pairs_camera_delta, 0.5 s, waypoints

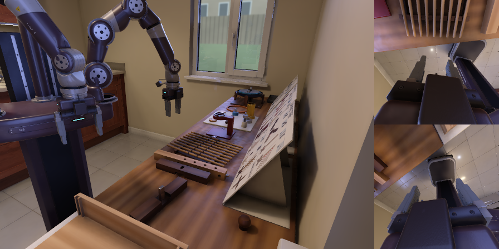R -331 32 645, -2 93 37, -77 22 -60, 94. L -69 -60 1015, -1 93 37, -71 25 -66, 52. Base. Camera 469, 2 -93 -37

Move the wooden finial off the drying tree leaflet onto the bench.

R: position x=+0 y=+0 z=+0 rotation rx=+0.1 ry=+0.0 rz=-0.1 | L: position x=+33 y=+95 z=-173 rotation rx=-1.4 ry=-8.2 rz=-5.4
